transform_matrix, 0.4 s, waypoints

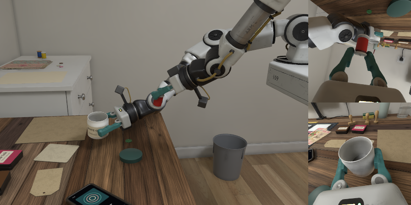R 732 -85 69, 93 27 -26, 31 -94 14, 61. L 549 -58 179, 69 -47 -55, 56 83 -1, 25. Camera 658 674 409, -12 -94 -33, -99 12 1
right matrix: 0.207 0.313 0.927 0.732 0.214 -0.939 0.269 -0.085 0.955 0.143 -0.261 0.069; gripper: 0.061
left matrix: -0.456 0.561 0.691 0.549 0.299 0.828 -0.475 -0.058 -0.838 -0.010 -0.545 0.179; gripper: 0.025

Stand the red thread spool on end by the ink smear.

right matrix: 0.253 0.311 0.916 0.737 0.084 -0.950 0.299 -0.073 0.964 0.001 -0.267 0.029; gripper: 0.052
left matrix: -0.593 0.541 0.596 0.554 0.383 0.841 -0.382 -0.057 -0.708 0.001 -0.706 0.168; gripper: 0.000
